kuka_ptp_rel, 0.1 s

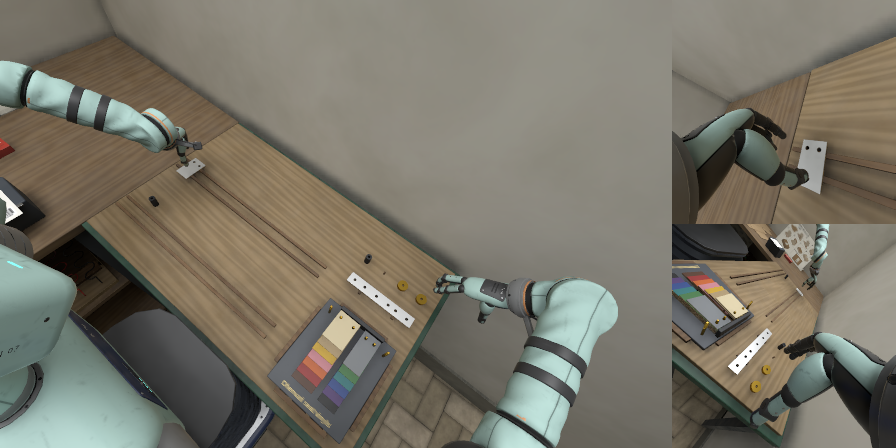R joints 75 68 -47 55 160 -121 -41, 554 -383 1025, 0 0 -100, 0 100 0, 81, tips 13 -10 103, 18 89 104, 3 90 105. L joints 106 87 -117 117 79 -81 136, 487 403 925, 0 1 -100, -65 -76 -1, 34, tips 13 -8 105, 13 -73 106, 5 -36 62. Torso joints 227. Base. Camera 220 -240 1599, 47 24 -85, 61 -79 11

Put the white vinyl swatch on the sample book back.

R: PTP_REL {A1 0.05, A2 -0.09, A3 -0.03, A4 -0.18, A5 0.00, A6 -0.07, A7 -0.03}
L: PTP_REL {A1 -1.47, A2 2.99, A3 0.88, A4 0.09, A5 -3.73, A6 9.09, A7 -13.20}
L: GRIP(20.6)
L: SET_thumb({thumb_x 0.0, thumb_y 3.4, thumb_z 0.0})
L: SET_index({index_x -0.5, index_y -2.4, index_z -0.1})
L: SET_middle({middle_x 0.0, middle_y 0.3, middle_z 1.2})
